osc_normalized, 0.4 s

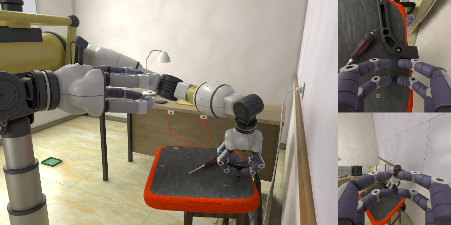R 612 -102 1146, 53 85 -7, 85 -53 -4, 18, tips 29 -22 211, 29 22 210, -29 22 210, -29 -22 210. L 855 370 708, -5 34 -94, 99 17 1, 17, tips 29 21 210, 29 -21 210, -29 -21 210, -29 21 210. Camera 888 -740 1274, -30 91 -28, 95 32 1

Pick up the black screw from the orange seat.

[0.000, 0.000, 0.000, 0.000, 0.000, 0.000, 0.82, 0.000, 0.000, 0.000, 0.000, 0.000, 0.000, 0.000, 0.000, 0.000, 0.000, 0.000, 0.000, -0.003, 0.029, -0.051, 0.000, 0.000, 0.000, 0.83, 0.000, 0.000, 0.000, 0.000, 0.000, 0.000, 0.000, 0.000, 0.000, 0.000, 0.000, 0.000]
